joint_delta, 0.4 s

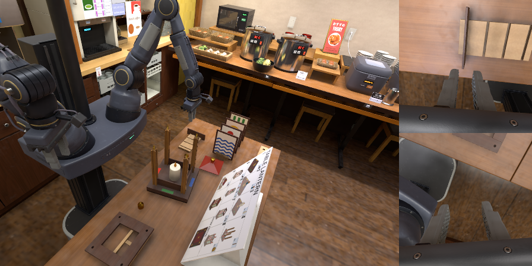R joints -1 -20 -3 129 -22 72 -21, 240 -281 312, 0 0 -100, 45 -89 0, 42. L joints 9 21 -19 125 -35 28 4, 327 359 129, 0 9 -100, -1 -100 -9, 18. Torso joints 584. Base. Camera 733 -510 772, -30 74 -61, 89 45 11

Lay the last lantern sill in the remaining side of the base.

L504507496498498495503500 B500500500
